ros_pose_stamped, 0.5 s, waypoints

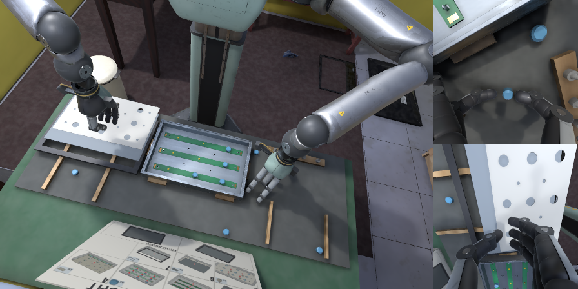R 450 -242 947, 1 0 -100, -100 0 -1, 10, tips 0 -15 145, 23 13 146, 0 13 146, -23 13 146. L 446 311 848, 0 1 -100, -87 50 0, 28, tips 0 24 128, 23 -103 129, 0 -22 130, -23 -103 129. Base. Camera 791 114 1608, -48 -1 -88, -21 97 11
right_pose: {position: {x: 0.4497, y: -0.2419, z: 0.9472}, orientation: {x: -0.706, y: 0.709, z: -0.001, w: 0.004}}
right_gripper: {position: 0.0098}
right_thumb: {thumb_x: 0.0000, thumb_y: -0.0145, thumb_z: 0.1448}
right_index: {index_x: 0.0230, index_y: 0.0130, index_z: 0.1464}
right_middle: {middle_x: 0.0000, middle_y: 0.0130, middle_z: 0.1463}
right_ring: {ring_x: -0.0230, ring_y: 0.0131, ring_z: 0.1464}
left_pose: {position: {x: 0.4459, y: 0.3114, z: 0.8477}, orientation: {x: -0.502, y: 0.865, z: 0.002, w: 0.004}}
left_gripper: {position: 0.0281}
left_thumb: {thumb_x: 0.0000, thumb_y: 0.0239, thumb_z: 0.1284}
left_index: {index_x: 0.0230, index_y: -0.1029, index_z: 0.1288}
left_middle: {middle_x: 0.0000, middle_y: -0.0219, middle_z: 0.1300}
left_ring: {ring_x: -0.0230, ring_y: -0.1026, ring_z: 0.1290}
base: {forward: 0.0000, left: 0.0000, turn_left: 0.000}

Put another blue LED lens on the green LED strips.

right_pose: {position: {x: 0.4501, y: -0.2419, z: 0.9467}, orientation: {x: -0.706, y: 0.709, z: 0.005, w: 0.001}}
right_gripper: {position: 0.0104}
right_thumb: {thumb_x: 0.0000, thumb_y: -0.0155, thumb_z: 0.1454}
right_index: {index_x: 0.0230, index_y: 0.0136, index_z: 0.1465}
right_middle: {middle_x: 0.0000, middle_y: 0.0137, middle_z: 0.1465}
right_ring: {ring_x: -0.0230, ring_y: 0.0137, ring_z: 0.1465}
left_pose: {position: {x: 0.4453, y: 0.3129, z: 0.8529}, orientation: {x: -0.501, y: 0.866, z: 0.001, w: 0.003}}
left_gripper: {position: 0.0203}
left_thumb: {thumb_x: 0.0000, thumb_y: 0.0199, thumb_z: 0.1292}
left_index: {index_x: 0.0230, index_y: -0.1033, index_z: 0.1291}
left_middle: {middle_x: 0.0000, middle_y: -0.0179, middle_z: 0.1308}
left_ring: {ring_x: -0.0230, ring_y: -0.1017, ring_z: 0.1300}
base: {forward: 0.0003, left: -0.0004, turn_left: 0.000}
